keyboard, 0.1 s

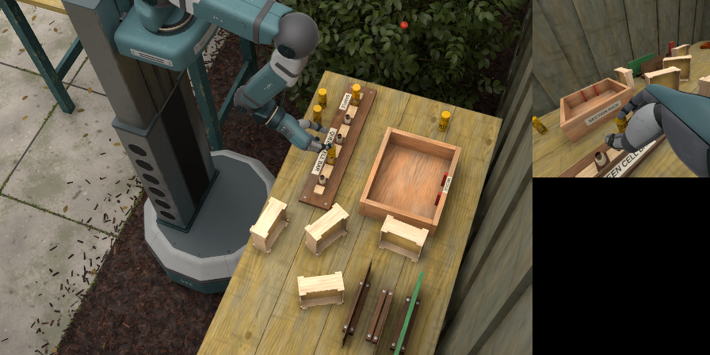R 44 1553 975, 79 57 21, 26 -1 -97, 20, tips 16 22 124, 16 71 125, 6 44 74. Camera 1662, -7 87 48, 100 8 0

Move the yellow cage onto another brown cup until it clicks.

> f4 w1
